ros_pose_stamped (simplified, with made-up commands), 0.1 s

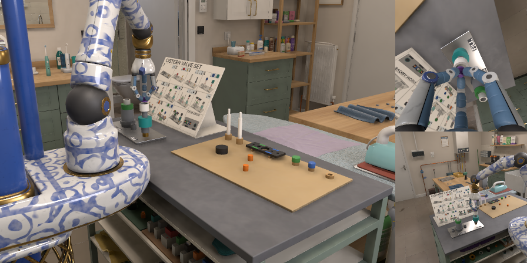R 383 327 170, -1 3 -100, -50 86 3, 10, tips 0 -12 146, 11 6 147, -12 7 147. Base. Camera -250 -947 503, 54 78 -32, 82 -57 0
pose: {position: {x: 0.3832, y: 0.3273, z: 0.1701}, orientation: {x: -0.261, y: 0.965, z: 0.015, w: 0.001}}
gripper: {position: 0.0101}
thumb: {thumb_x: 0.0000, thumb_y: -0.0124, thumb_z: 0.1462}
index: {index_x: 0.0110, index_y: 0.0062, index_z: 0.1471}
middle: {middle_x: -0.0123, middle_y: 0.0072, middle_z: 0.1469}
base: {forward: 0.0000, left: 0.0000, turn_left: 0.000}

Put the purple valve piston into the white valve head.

pose: {position: {x: 0.3826, y: 0.3268, z: 0.1648}, orientation: {x: -0.261, y: 0.965, z: 0.021, w: -0.001}}
gripper: {position: 0.0000}
thumb: {thumb_x: 0.0000, thumb_y: -0.0045, thumb_z: 0.1425}
index: {index_x: -0.0011, index_y: -0.0008, index_z: 0.1398}
middle: {middle_x: -0.0004, middle_y: 0.0002, middle_z: 0.1399}
